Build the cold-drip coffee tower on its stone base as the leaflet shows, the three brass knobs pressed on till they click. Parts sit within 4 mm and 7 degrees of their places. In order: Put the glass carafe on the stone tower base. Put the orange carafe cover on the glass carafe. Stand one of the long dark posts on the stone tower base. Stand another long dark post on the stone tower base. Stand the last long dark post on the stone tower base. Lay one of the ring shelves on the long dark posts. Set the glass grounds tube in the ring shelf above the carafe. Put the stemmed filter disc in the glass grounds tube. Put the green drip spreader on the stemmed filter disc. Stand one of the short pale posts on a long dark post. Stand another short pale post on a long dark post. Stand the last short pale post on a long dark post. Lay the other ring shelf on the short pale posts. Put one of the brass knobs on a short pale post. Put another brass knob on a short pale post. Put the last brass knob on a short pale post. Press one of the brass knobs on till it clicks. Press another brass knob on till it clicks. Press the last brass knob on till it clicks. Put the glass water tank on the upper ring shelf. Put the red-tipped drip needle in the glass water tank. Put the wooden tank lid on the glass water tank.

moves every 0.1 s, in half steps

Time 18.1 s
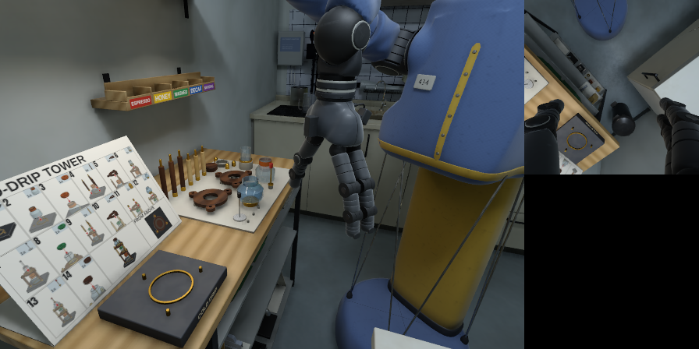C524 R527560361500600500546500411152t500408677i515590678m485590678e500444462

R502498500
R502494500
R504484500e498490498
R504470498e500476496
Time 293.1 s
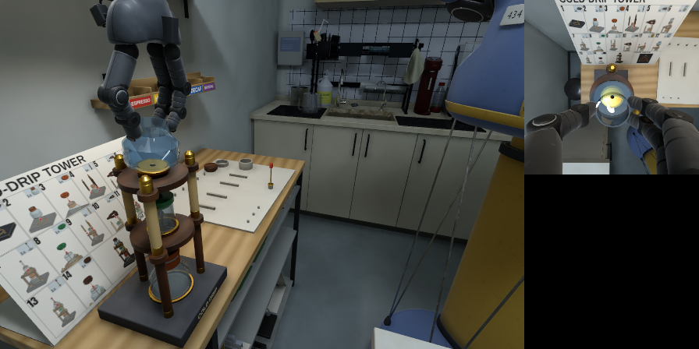C524 R454525361487599505537500593047t500465676i515535678m485534678e525410444

R502500500496500494500
R492502504495500486500
R486506505495500484500
R488510503495498486500
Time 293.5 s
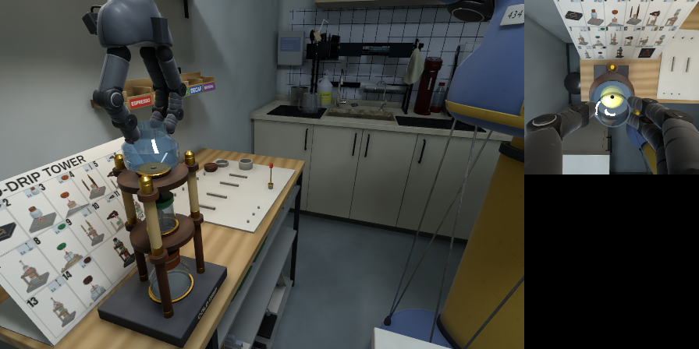C524 R452527361496600502537500593047t500465676i515535678m485534678e524414444

hold
R502498500498500498500
hold
hold
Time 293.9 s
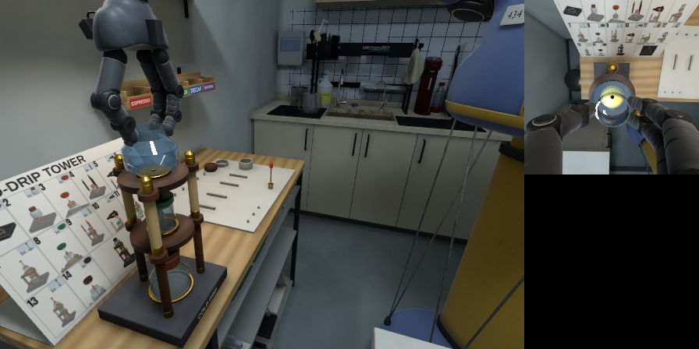C524 R452527362498600500536500593047t500465676i515535678m485534678e523415444

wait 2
R502498498t500512497i500490498m500490498
Rt500500501i500499500m500499500
Rt500499500i500501500m500501500
Rt500498500i500503500m500503500
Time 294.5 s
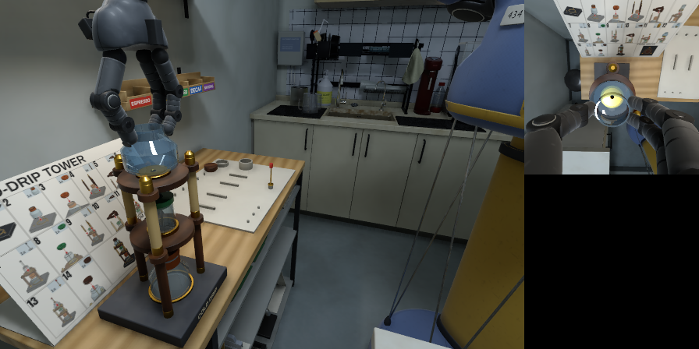C524 R452527362498600500536500593050t500463677i515536678m485535678e523416444

Rt500497499i500504500m500504500
Rt500495500i500505500m500505500
Ri500503500
hold
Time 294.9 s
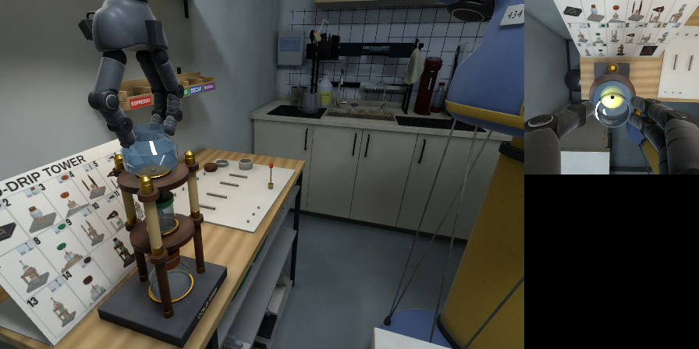C524 R452527362498600500536500593058t500460676i515540678m485539678e523416444

hold
hold
R504494498
R504486498
R504464500
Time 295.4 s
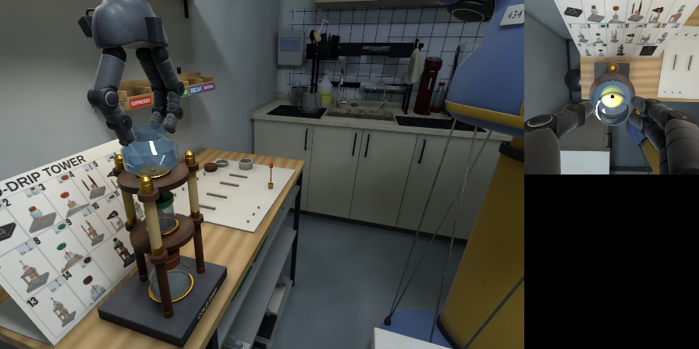C524 R452526362498600500536500593060t500458676i515541678m485541678e523415444

R506434504
R515430523
R529456556
R539492584
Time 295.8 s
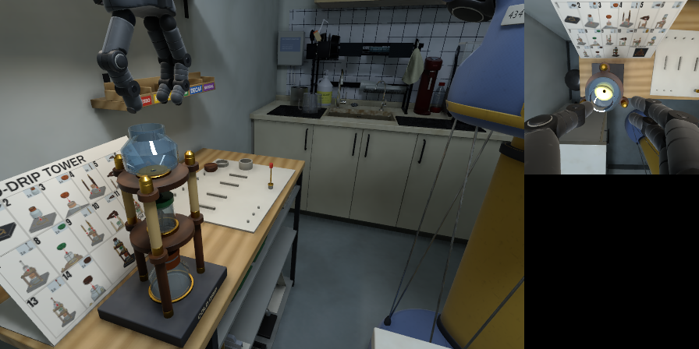C524 R455515369498600500536500593060t500458676i515541678m485541678e525407452

R543522595
R543538593e488502597
R543542591e491508594
R545540587
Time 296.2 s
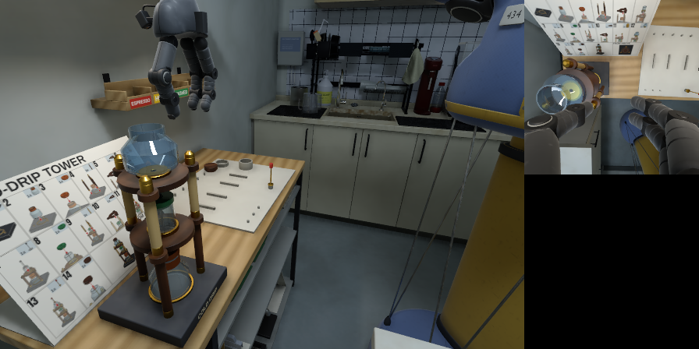C524 R464523389498600500536501593060t500458676i515541678m485541678e523405475

R547540589
R545540591
R545540593500500498500
R545542591
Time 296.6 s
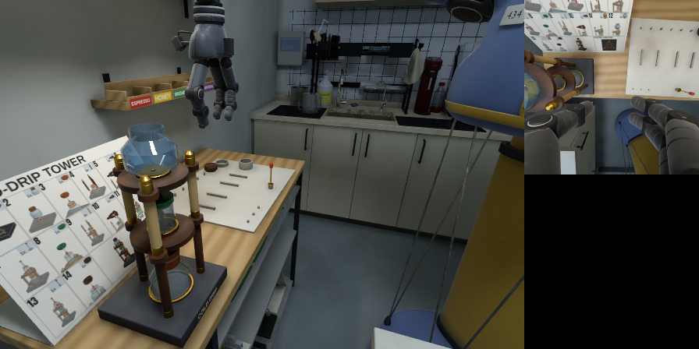C524 R473532409498600500536501593060t500458676i515541678m485541678e523408496

R543542591e507520587
R543542589e511518583
R543540591e513522585
R545540591e517526587
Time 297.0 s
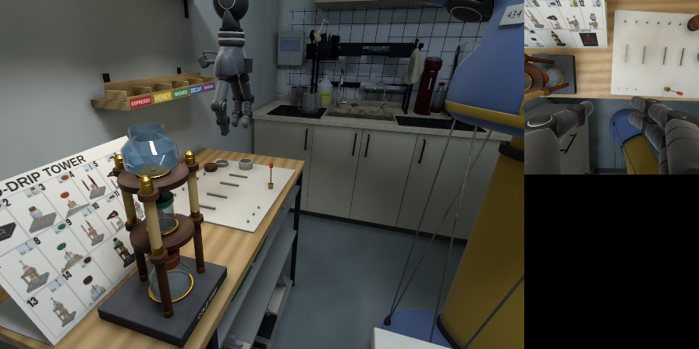C524 R482542428498600500536501593060t500458676i515541678m485541678e526412515

R545540591e519526585
R545542591500500498500e521530583
R543540589e523548593
R543542591e526562602
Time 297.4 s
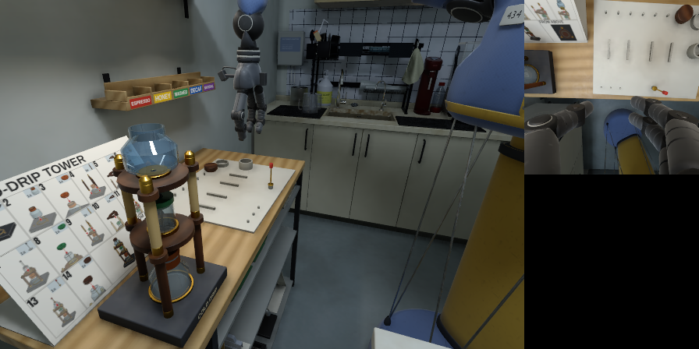C524 R491551447499600500536501593060t500458676i515541678m485541678e531418534

R543540591e531556594
R543540591e537544590
R545540589500500500500e541534583
R545540589e547552591
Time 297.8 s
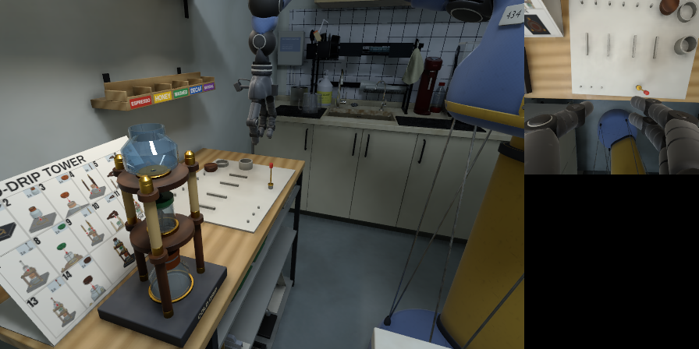C524 R499560467498600499536501593060t500458676i515541678m485541678e539427554

R543540589e553564595
R543544591
R541544589
R534548570e550562569
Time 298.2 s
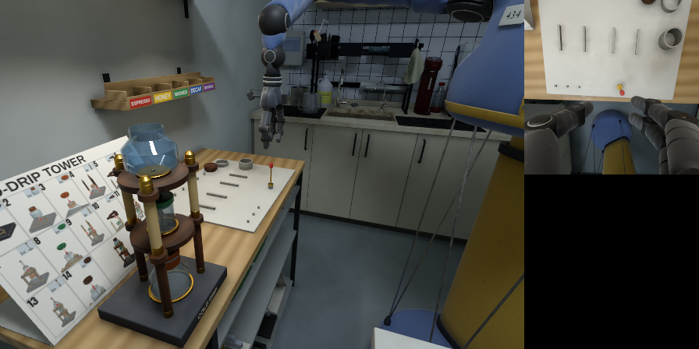C524 R508570485499600499536501593060t500458676i515541678m485541678e550438572

R524556543e530564544
R513554521
R506540504
R502524498
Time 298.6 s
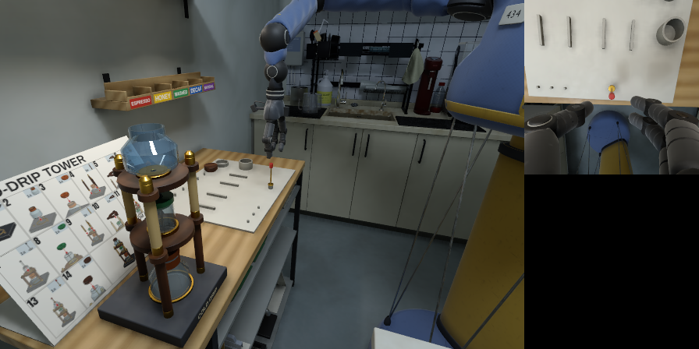C524 R510581490499600500536501593060t500458676i515541678m485541678e553448577

hold
hold
hold
hold
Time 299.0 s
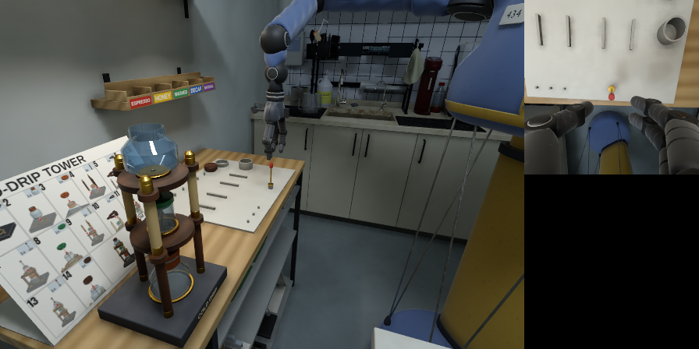C524 R510581490499600500536501593060t500458676i515541678m485541678e553448577

R502498498
hold
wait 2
R504500498t500505500i500495500m500495500
R504504498
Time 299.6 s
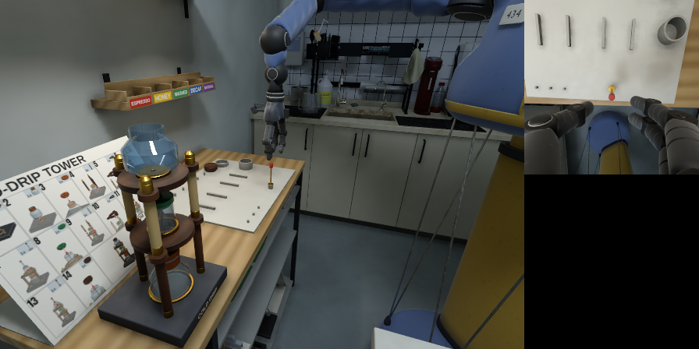C524 R510582490499600500536501593056t500460677i515539678m485539678e553449577

R504506498t500505500i500495500m500495500
R502506498t500505500i500495500m500495500
R502506498t500505500i500495500m500495500
R502506498t500505500i500495500m500495500
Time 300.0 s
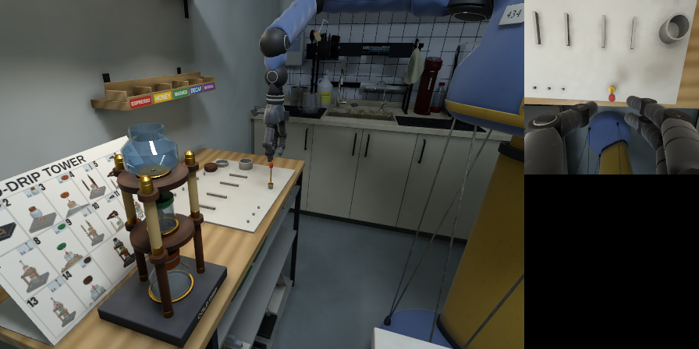C524 R510584490499600500536501593044t500466677i515533678m485533678e553450576

R504508498t500505500i500495500m500495500
R504512496t500505500i500495500m500495500e502522504
R504522496t500505500i500495500m500495500e502536504
R504530498t500505500i500495500m500495500e502538504
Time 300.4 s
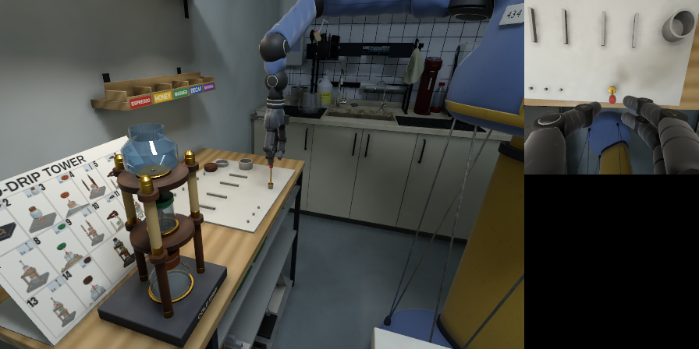C524 R510588489499600500536500593033t500472676i515527678m485527678e553453576

R504532498t500505500i500495500m500495500e500526502
R502526498t500505500i500495500m500495500e500516502
R502514498t500505500i500495500m500495500e498510498
R504504498t500505500i500495500m500495500e502504502
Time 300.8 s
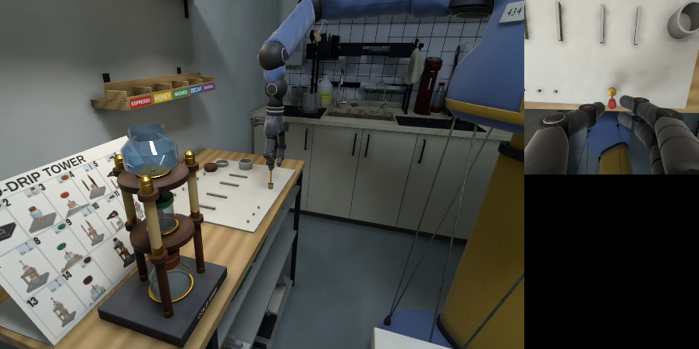C524 R510593489499600500536501593021t500478676i515522678m485522678e552457575

Rt500505500i500495500m500495500e504502504
Rt500505500i500495500m500495500
Rt500505500i500495500m500495500
Rt500505500i500495500m500495500
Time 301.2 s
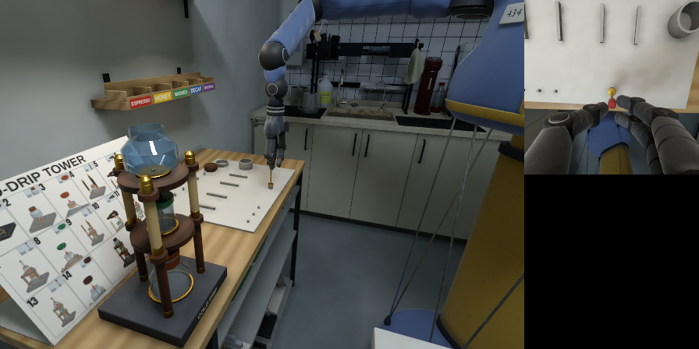C524 R510593489499600500536501593009t500484676i515516678m485516678e552457576

Rt500505500i500495500m500495500
Rt500499500i500499500m500495500
Rt500499500m500495500
Rm500495500
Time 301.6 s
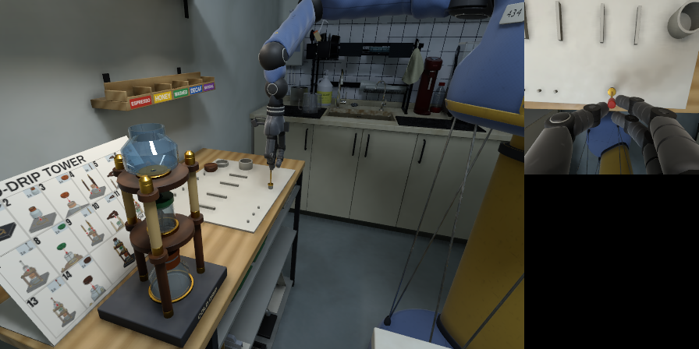C524 R510593489499600500536501593007t500484677i515515679m485511678e552457576

Rt500504499i500497499m500499499
Rt500507497i500495498m500498498
Rt500506498
Ri500494498
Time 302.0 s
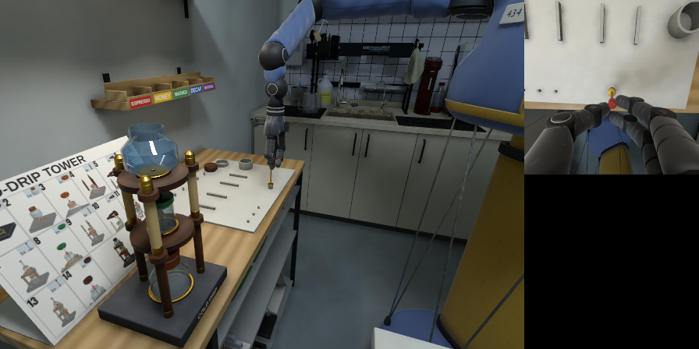C524 R510593489499600500536501593003t500486676i515515678m485508677e552457576

R502488498
R502472498
R498458492
R495450484
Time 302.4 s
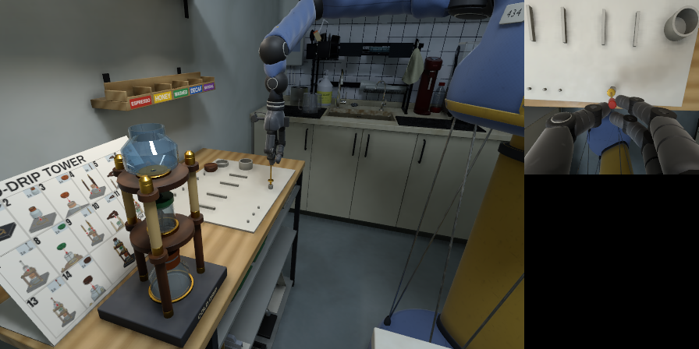C524 R510587489499600500536501593002t500487676i515515678m485508676e552455576

R492452473
R488460465
R492474471
hold
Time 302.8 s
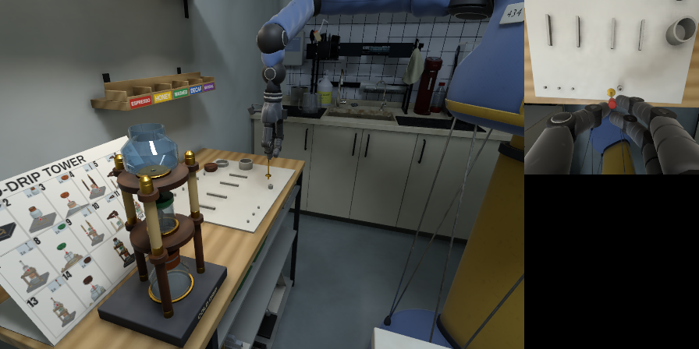C524 R508581483499600500536501593002t500487676i515515678m485508676e549452573

R500494496
hold
hold
R497486482
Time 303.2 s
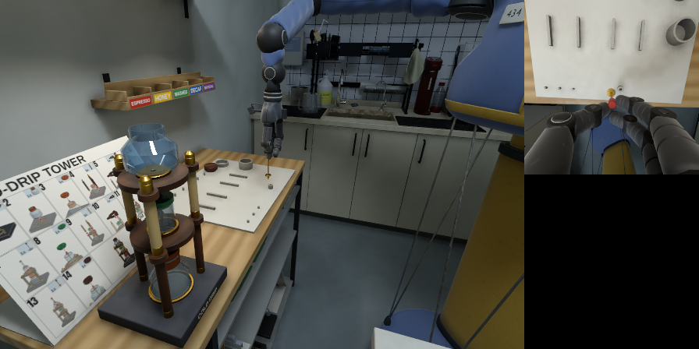C524 R507581483499600500536501593002t500487676i515515678m485508676e549452573

R484466457e476482471
R474448432e461470450
R469440420e455468439
R469436416e456466435
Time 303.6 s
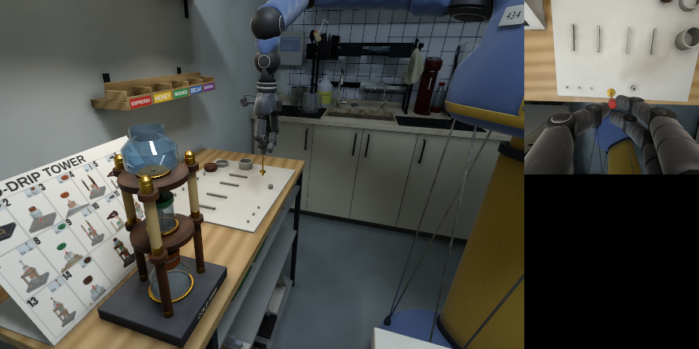C524 R501570469499600500536501593002t500487676i515515678m485508676e542446563

R469434418e458468433
R469434418
R467436418e461450420
R467436416502500500500e463434414
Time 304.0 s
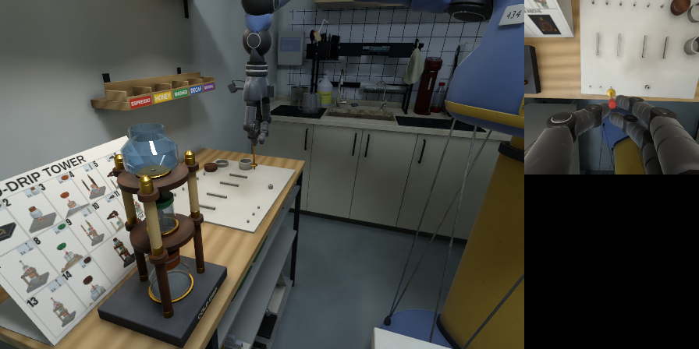C524 R495559454499600500536501593002t500487676i515515678m485508676e533437548

R465432416e469442418
R469434416e473454420
R469436418e479438415
R467434418e483438413
